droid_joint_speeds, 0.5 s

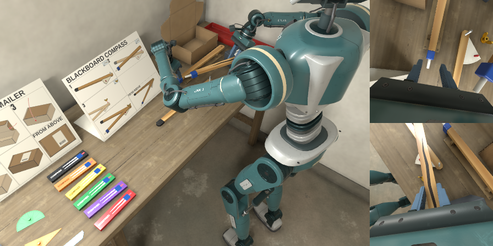R joints 58 45 -70 104 -100 68 -28, 454 -106 140, 8 45 -89, 99 -16 0, 27. L joints 49 22 -42 65 -115 80 -53, 581 138 85, 10 -42 -90, -97 -24 1, 44. Torso joints 462. Base. Camera -357 776 976, 54 -40 -74, -59 -80 0

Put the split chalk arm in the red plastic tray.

[0.02, 0.31, 0.18, -0.16, 0.04, -0.08, 0.26, 1.00, 0.07, -0.12, 0.02, -0.05, -0.06, 0.03, 0.06, 0.60, -0.001, 0.000, 0.000, 0.000]
